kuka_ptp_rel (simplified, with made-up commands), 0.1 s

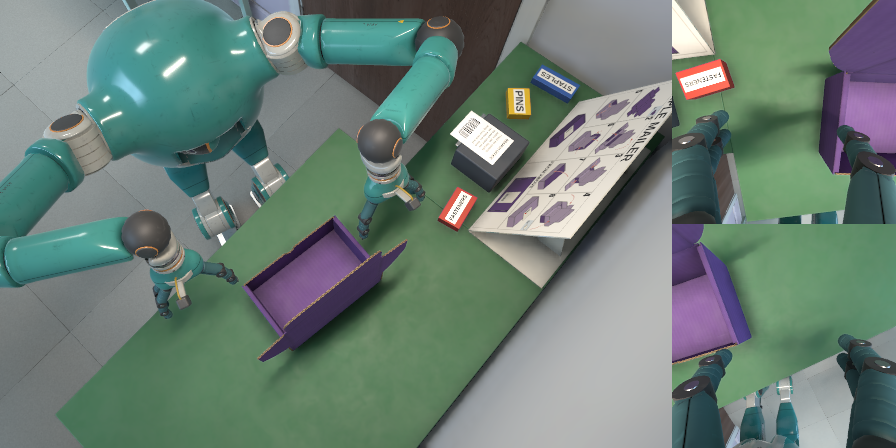R joints 151 76 -90 117 -71 89 -12, 474 -164 135, 21 -2 -98, -11 -99 0, 119, tips 0 -68 147, 12 67 148, -12 68 148. L joints 121 80 -58 110 -82 101 -23, 519 237 119, 21 2 -98, 13 -99 1, 121, tips 0 69 147, 12 -69 148, -12 -69 148. Torso joints 301. Base. Camera 813 -14 1159, -30 13 -95, 51 86 -4

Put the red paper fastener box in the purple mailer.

R: GRIP(115.2)
R: SET_thumb({thumb_x 0.0, thumb_y 2.3, thumb_z 0.2})
R: SET_index({index_x 0.0, index_y -1.1, index_z 0.3})
R: SET_middle({middle_x 0.0, middle_y -4.1, middle_z 0.3})
L: PTP_REL {A1 -1.15, A2 2.06, A3 -0.09, A4 -0.72, A5 -0.89, A6 -0.19, A7 -0.12}
L: GRIP(117.6)
L: SET_thumb({thumb_x 0.0, thumb_y -1.0, thumb_z 0.6})
L: SET_middle({middle_x 0.0, middle_y 1.4, middle_z -0.2})
